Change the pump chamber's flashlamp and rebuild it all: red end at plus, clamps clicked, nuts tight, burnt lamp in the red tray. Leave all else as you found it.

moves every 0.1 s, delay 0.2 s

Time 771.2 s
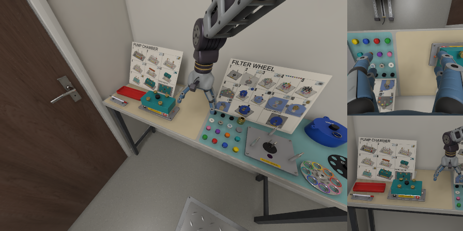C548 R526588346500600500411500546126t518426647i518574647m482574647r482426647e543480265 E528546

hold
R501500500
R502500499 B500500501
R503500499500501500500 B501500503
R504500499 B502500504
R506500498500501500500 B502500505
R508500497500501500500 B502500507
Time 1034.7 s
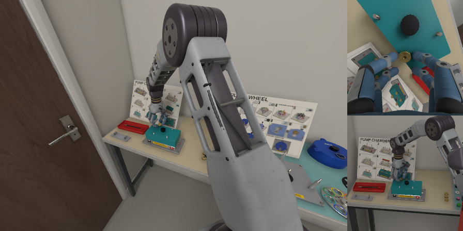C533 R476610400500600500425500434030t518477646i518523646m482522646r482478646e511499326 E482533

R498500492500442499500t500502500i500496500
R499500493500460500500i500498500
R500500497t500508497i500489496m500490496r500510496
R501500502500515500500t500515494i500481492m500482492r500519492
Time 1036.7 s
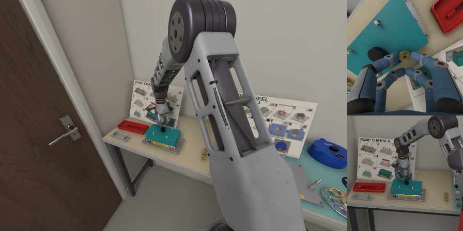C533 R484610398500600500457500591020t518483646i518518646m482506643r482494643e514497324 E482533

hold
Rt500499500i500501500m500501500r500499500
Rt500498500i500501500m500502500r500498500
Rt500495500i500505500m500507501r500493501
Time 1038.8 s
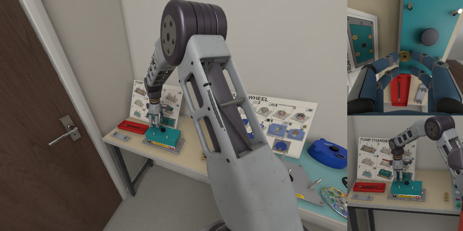C533 R475610398500600500475500403023t518481647i518519647m482518646r482483646e510498324 E482533

R506500507500557500500t500518492i500475489m500489495r500511495
R507499505500559500500t500518493
R508499504500559500500
R509500502500558500500
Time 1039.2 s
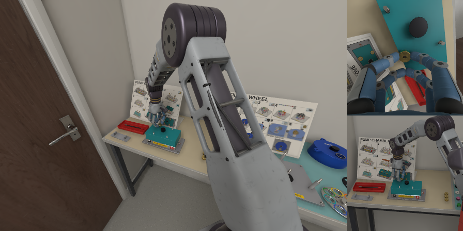C533 R477610400500600500427500432019t518482646i518517646m482506641r482495641e510499325 E482533

R509500500500558501500
R509499498500558501500t501516494i500476490m500490496r500510496
R508500496500559500500i500477490m500491496r500509496
R507500495500559500500t501515494i500478491m500492497r500508497
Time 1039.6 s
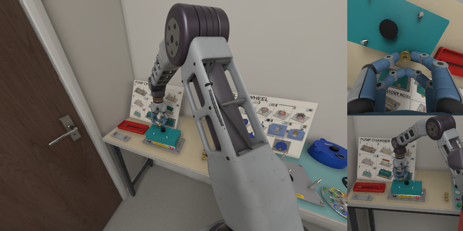C533 R480610401500600500401500513019t518483646i518518646m482506642r482495641e512499326 E482533

R506500493500558500500t500513495i500480492m500494497r500506498
R504500493500553500500t500509497i500486496m500497499r500503499
R502500495500534500500t500503499i500496499m500499499r500501499
R501500498500514500500t500499500i500500499m500500499r500500499
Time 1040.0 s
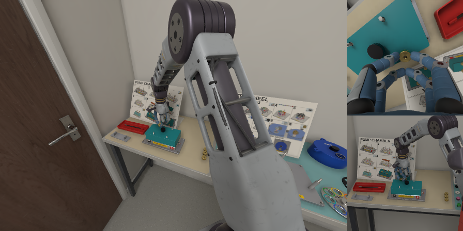C533 R483610399500600500446500584019t518483646i518518646m482506642r482494642e514497325 E482533

R500500500500504500500i500500499m500500499
R500500500t500499500i500500499m500501500r500499500
Ri500501500
Rt500497499i500503500m500503500r500497500
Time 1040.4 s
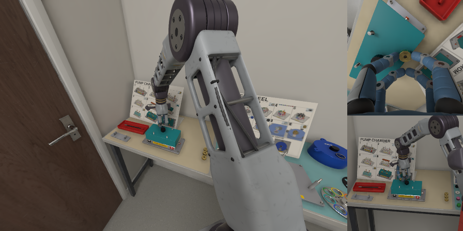C533 R484610398500600500476500597023t518481647i518520647m482508642r482493642e514496324 E482533

Rt500495500i500505500m500509502r500490502
R499500502500489500500t500496500i500503500m500511503r500488503
R498500505500465500500t500499500i500501500m500510503r500489503
R496500507500447500500i500499500m500507502r500493502
R494500507500442500500
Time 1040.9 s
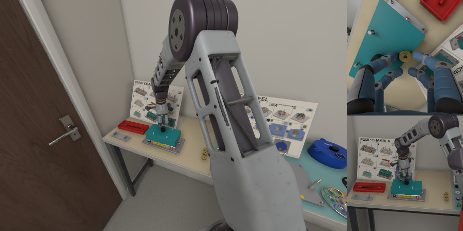C533 R484610398500600500470500595031t518477646i518524646m482515644r482485644e514497324 E482533

R492500505500441500500m500503501r500497501
R491500503500440500500r500498501
R491500501500440499500
R491500500500440499500
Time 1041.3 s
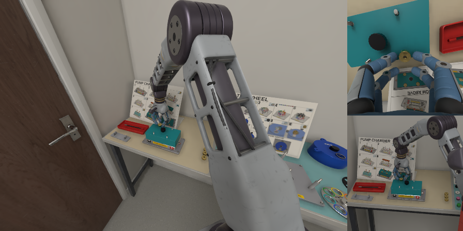C533 R481610401500600500409500542030t518477646i518523646m482522646r482478646e513498326 E482533

R491500498500441500500t500502500i500497500m500497500r500502500
R493500495500441500500t500504500i500495500m500495500r500505500
R494500493500440500500t500504500
R495500493500440500500t500504500i500495500m500496500r500504500
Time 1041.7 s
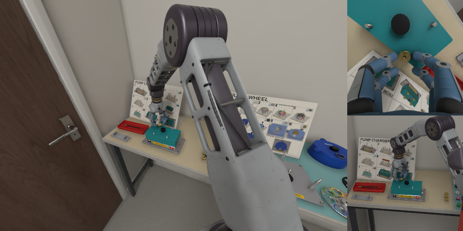C533 R477610401500600500411500455029t518478646i518523646m482522646r482477646e511499326 E482533

R496500494500452500500t500502499i500497499m500497499r500503499
R498500497500477500500t500508497i500488495m500489496r500511496
R500500501500506500500t500514495i500479491m500481492r500519492
R502500505500534500500t500516494i500476490m500480491r500520491
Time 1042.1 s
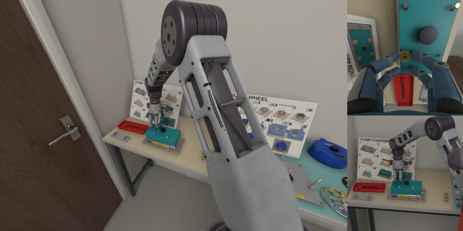C533 R475610398500600500473500404023t518481647i518519647m482517646r482483646e510498324 E482533

R504500507500552500500t500517493i500475489m500485493r500514493
R506500507500558500500t500517493r500512495
R508499505500558500500m500488495
R509499503500558500500
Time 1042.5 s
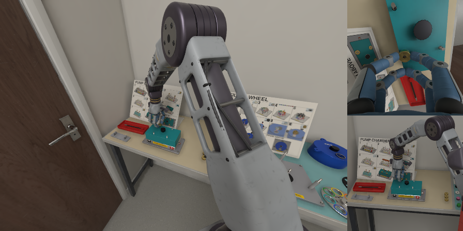C533 R476610399500600500438500422019t518482646i518517646m482505642r482494642e510499325 E482533

R509500502500559500500
R509500500500559500500
R509499498500558501500t501516494i500477491m500490495r500510495
R508500496500558501500t501515494i500478491
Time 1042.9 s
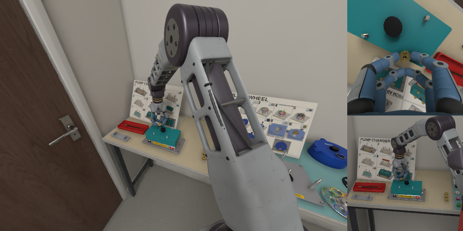C533 R479610401500600500401500486019t518482646i518517646m482505642r482494642e512499326 E482533

R507500494500559500500m500491495r500509495
R505500493500559500500t500513495i500479492m500492496r500508496
R504500493500548500500t500507497i500488496m500496498r500504498
R502500496500527500500t500501500i500499500m500499500r500501500
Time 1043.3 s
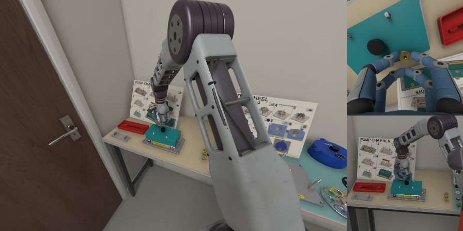C533 R483610400500600500434500575019t518483646i518518646m482505642r482494642e514498325 E482533

R501500499500510500500t500499500i500500499m500501500r500499500
Ri500500499
R500500500t500499500i500500499m500501500
Ri500501500r500499500
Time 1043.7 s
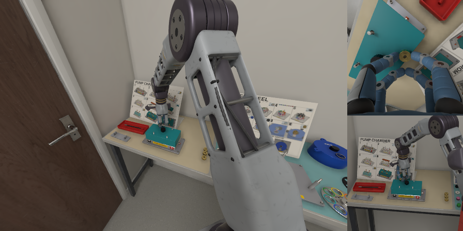C533 R484610398500600500475500597022t518482646i518519647m482506643r482493643e514496324 E482533

Rt500496500i500504500m500504500r500496500
Ri500504500
R499500502500485500500i500503500m500506501r500494501
R497500505500461500500i500500501m500510502r500491502
R495500507500446500500t500501500i500499500m500510503r500491503
R494500506500442500500t500501500i500499500m500508502r500492502
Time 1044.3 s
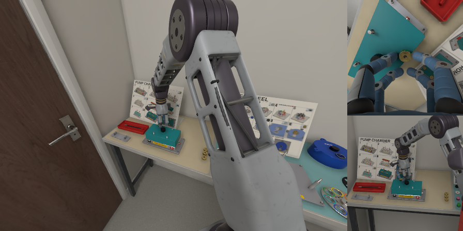C533 R484610398500600500467500594031t518477646i518524646m482511643r482488643e514497324 E482533

R493500505500442500500m500505502r500495502
R491500503500441499500
R491500501500441499500
R491500499500441500500t500499500m500501500
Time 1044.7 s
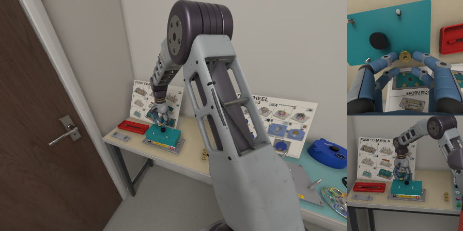C533 R482610400500600500413500548030t518478646i518523647m482520646r482479646e513498326 E482533

R492500497500441500500
R492500496500442500500t500500501m500499500
R493500494500442500500t500504500i500496500m500496500r500504500
R495500493500441499500t500505500i500495500m500495500r500505500
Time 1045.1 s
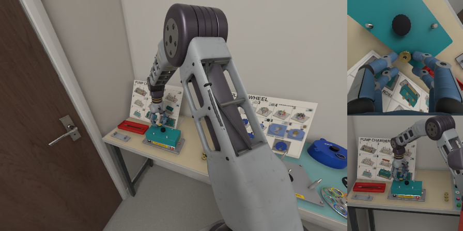C533 R477610400500600500412500453030t518477646i518523647m482523647r482478647e511499326 E482533

R497500492500441499500t500506500i500495500m500495500r500505500
R498500491500442500500t500501500i500499500m500499500r500501500
R499500493500457500500t500507497i500490496m500491496r500509496
Rt500514494i500481492m500482492r500518492
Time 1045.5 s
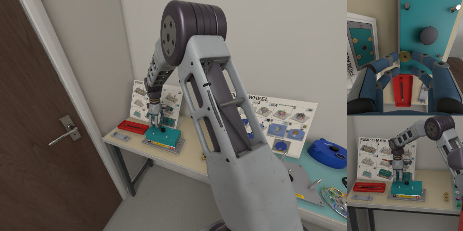C533 R475610398500600500469500405024t518480647i518520647m482519647r482481647e510498324 E482533

R501500502500512500500t500518492i500477489m500478490r500522490
R501499506500539500500t500516493m500486493r500514493
R502499508500554500500t500518493i500476490m500488495r500511495
R503499508500557500500
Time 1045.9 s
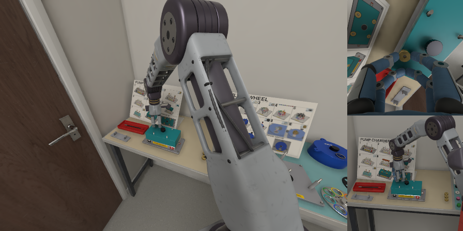C533 R475611396500600500509500400020t518482646i518517646m482506641r482494641e510498323 E482533

R505499507500558501500m500489495
R506499506500558501500
R508500504500558500500t500517493i500477490m500490495r500511495
R509500503500558500500t500516493i500479491m500491496r500509496
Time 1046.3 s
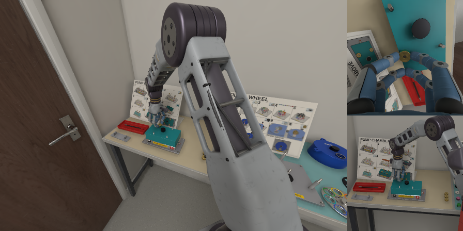C533 R476610400500600500433500426019t518482646i518517646m482505642r482494642e510499325 E482533

R509500501500558500500t501515494i500480492m500493497r500508497
R509500499500558500500t501514494i500481492r500507497
R508499497500557500500t501514495i500481493m500494498
R508500495500557501500t500513495i500482493r500506497
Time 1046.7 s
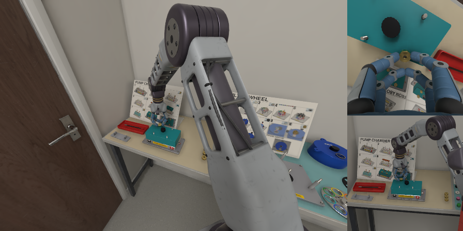C533 R480611401500600500400500504019t518483646i518518646m482505642r482494642e512499326 E482533

R507500494500558501500m500495498r500506498
R506500494500558500500t500511496i500484494m500496498r500505498
R504500495500544500500t500505498i500492498m500498499r500502499
R502500497500523500500t501500500i500499500m500499500r500500499
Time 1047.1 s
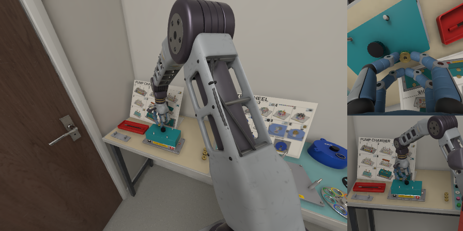C533 R482611400500600500429500571019t518483646i518518646m482506643r482494642e514497325 E482533

R501500499500508500500t501500500i500500499m500501500
R500500500500502500500t500499500i500500499r500499500
Ri500500499m500501500
Rt500499500i500501500m500502500r500498500
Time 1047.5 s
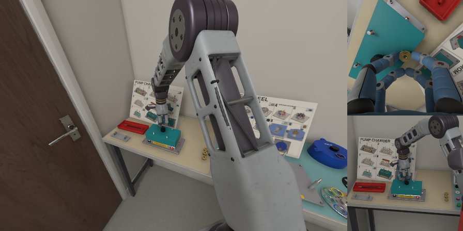C533 R484610398500600500475500597023t518481647i518520647m482507643r482492642e514496324 E482533

Rt500496500i500505500m500506501r500494501
R500499500t501499500i500501501m500507502r500494502
R500492499t500497499i500503500m500510502r500491502
R501483499t500498500i500502500m500510502r500490503
R505481498500498500500i500501500m500508502
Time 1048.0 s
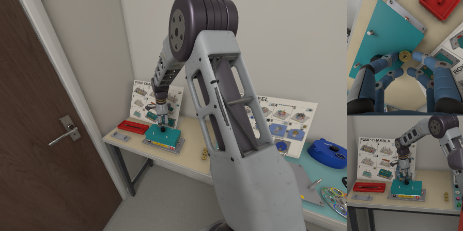C533 R484610398500600500475500597029t518478647i518523646m482512644r482488643e514496324 E482533

R512485495500495500500m500506501r500494501
R522492491500491500500r500497501
R531497487500487500500
R540499483499483500500
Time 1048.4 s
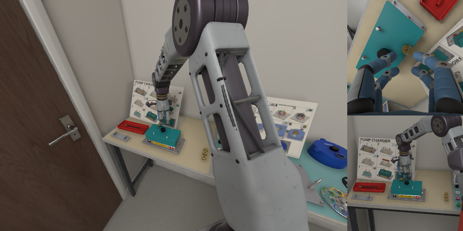C533 R486604397500600500472500596032t518476647i518524647m482522646r482478646e517493320 E482533

R548500479499480500500r500499500
R553500477500478500500
R554500476500478499500
R554500477500478499500
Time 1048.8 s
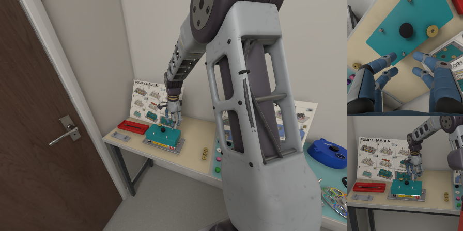C533 R503603390499600500450500586032t518476647i518524647m482523646r482477647e525487314 E482533

R554500477500477499500
R553502477500478499500
R549506479499479499500
R541514482499483499500
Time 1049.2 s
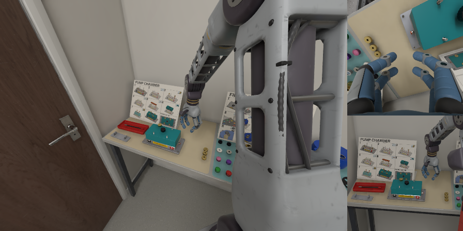C533 R527603379499600500424499565032t518476647i518524647m482524646r482476647e536481305 E482533

R532521486500486499500
R521526491500491500500
R513528495500495500500
R506526498500497499500
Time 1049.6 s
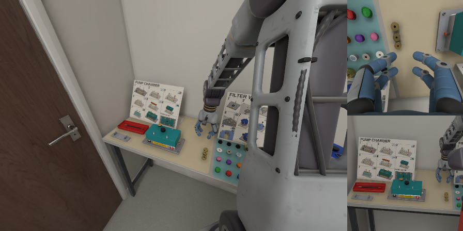C533 R545608371500600500409500542032t518476647i518524647m482524646r482476647e542480303 E482533

R503522499
R501517500
R500512500
R499507500
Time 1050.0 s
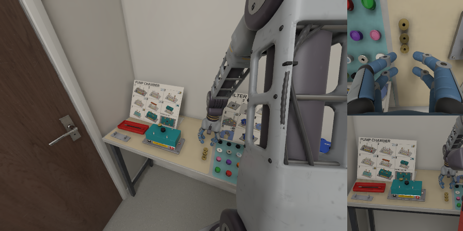C533 R549619370500600500407500537032t518476647i518524647m482524646r482476647e544483310 E482533

hold
hold
hold
R501507500
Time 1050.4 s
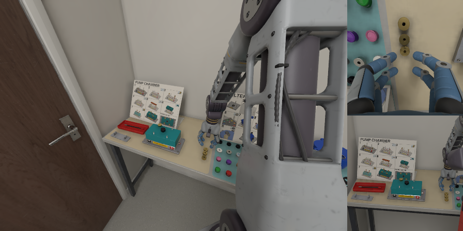C533 R549623370500600500407500538032t518476647i518524647m482524646r482476647e544485312 E482533

R501514500
R500516500
R500513500t500502500i500498500m500499501r500502500
R500511500t500505500i500495500m500496501r500505500
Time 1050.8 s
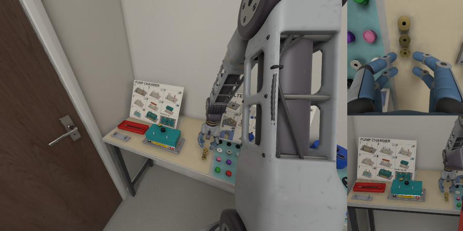C533 R549627370500600500407500538032t518476647i518524647m482524646r482476647e545486315 E482533

R500508500t500505500i500495500
R500504500t500505500i500495500m500494500r500505500
Rt500505500i500495500m500494500r500505500
Rt500501500i500500499r500505500
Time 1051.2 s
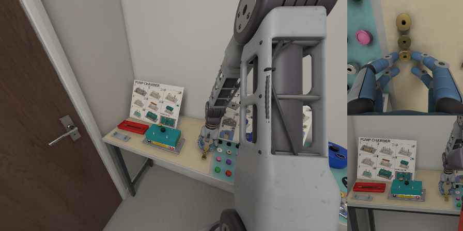C533 R549631370500600500407500538024t518481647i518520647m482520647r482480647e545488318 E482533

Rt500507497i500490496m500491496r500508497
R500501500t500513494i500481492m500484492r500515493
Rt500518492i500474489m500479489r500520490
R500498500m500485493
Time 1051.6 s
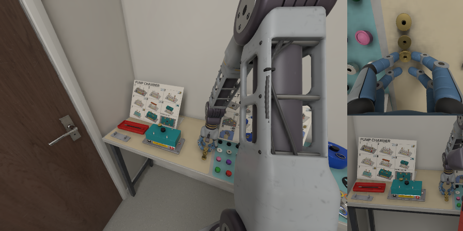C533 R549631370500600500407500538021t518482647i518519646m482512645r482488645e545489318 E482533

R500491500t500517493i500474489
R500482500
R500471500
R499461500
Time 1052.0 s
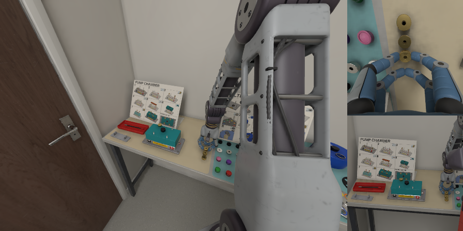C533 R549629370500600500407500538019t518483646i518518646m482505642r482494642e545488317 E482533

R494456501500502500500
R487456502500504500500
R476463503499507500500
R465473504499510500500
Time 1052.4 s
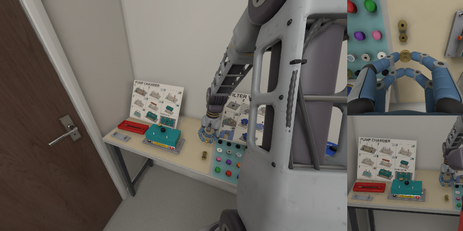C533 R547612370500600501408500540019t518483646i518518646m482505642r482494642e544481306 E482533

R453485507500513501500
R444493508500516501500
R440498508500518500500
R441500507500518500500
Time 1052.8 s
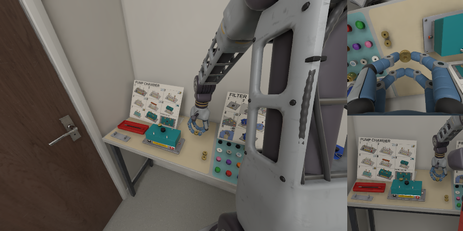C533 R530602372500600500416500554019t518483646i518518646m482505642r482494642e538478299 E482533

R448501507500515501500
R457501506500512501500
R470504504500509501500
R481507503500506501500
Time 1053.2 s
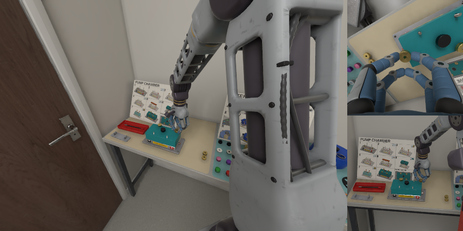C533 R506601375501600500432501573019t518483646i518518646m482505642r482494642e529481303 E482533

R491509502500503501500
R496508500
R499505500
hold
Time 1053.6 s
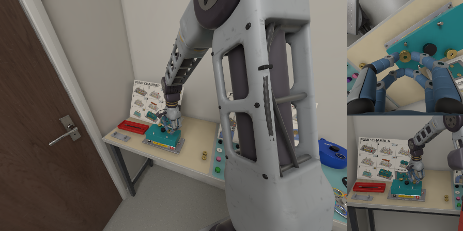C533 R499604376500600500437500578019t518483646i518518646m482505642r482494642e524483306 E482533

hold
hold
R496502496
R492504494
R492504494
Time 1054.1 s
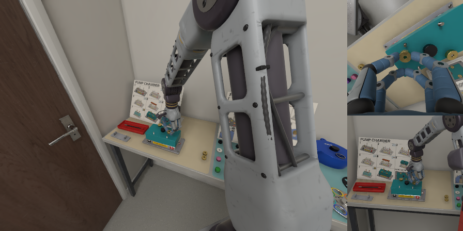C533 R499605377500600500437500578019t518483646i518518646m482505642r482494642e524483307 E482533

R495503496
R497504497
R499506499
R500507500
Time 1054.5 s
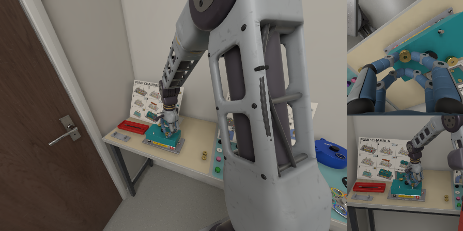C533 R496607374500600500437500578019t518483646i518518646m482505642r482494642e522483306 E482533

R500506500
R500504500
hold
hold
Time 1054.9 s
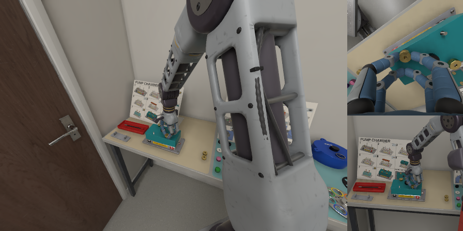C533 R496610374500600500437500578019t518483646i518518646m482505642r482494642e522484308 E482533

hold
R501500497500522500500
R503500494500544500500
R502500493500552500500
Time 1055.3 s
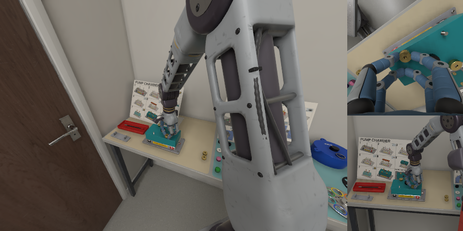C533 R496610374500600500437500578019t518483646i518518646m482505642r482494642e522484308 E482533

R501500492500552500500
R500500492501552500500
R498500493500552500500
R496500493500552500500
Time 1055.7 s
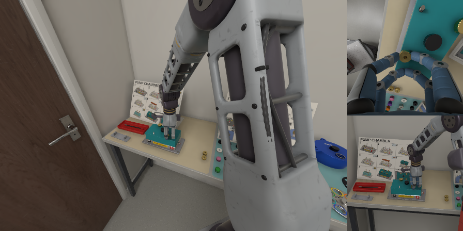C533 R496610371500600500513500599019t518483646i518518646m482505642r482494642e522483306 E482533

R495500494500552500500
R494500495500553501500
R494500496500553501500
R493500498500552500500
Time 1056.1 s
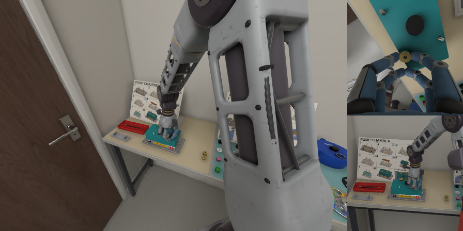C533 R495610368500600500573500569019t518483646i518518646m482505642r482494642e522483304 E482533

R492500499500552500500
R492500500500553500500
R493499502500553500500
R493499504500552500500
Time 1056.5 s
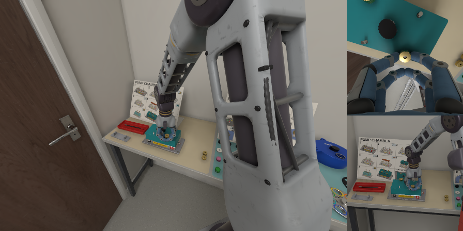C533 R491610367500600500599500487019t518483646i518518646m482505642r482494642e521483304 E482533

R494500504500549500500t500514495i500481493m500491496r500509496
R496500503500533500500t500505498i500493498m500497499r500503499
R499500501500514500500t500499500i500501500m500501500r500499500
R500500500500504500500
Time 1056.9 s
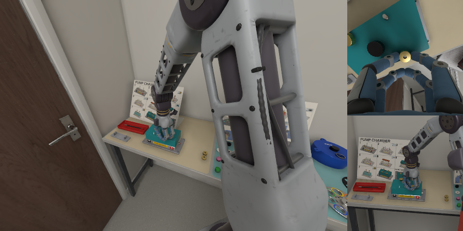C533 R489610368500600500565500424020t518483647i518518646m482505642r482494642e519483305 E482533

hold
Rt500500499i500501500m500501500r500499500
Rt500498500i500503500m500503500r500497500
Rt500495500i500505500m500509502r500492502
R501500499500493500500i500504500m500512503r500490503
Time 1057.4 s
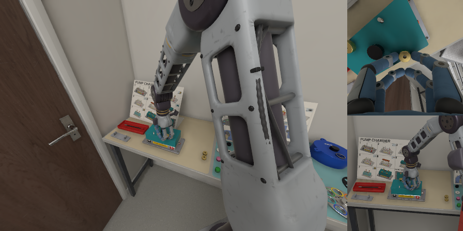C533 R488610368500600500560500420024t518480647i518520647m482507642r482492643e519484305 E482533

R504500497500471500500t500498500i500501500m500511503r500490503
R506500496500451500500t500501500m500508502r500493502
R508500496500443500500r500495502
R508500498500441500500m500503501r500497501
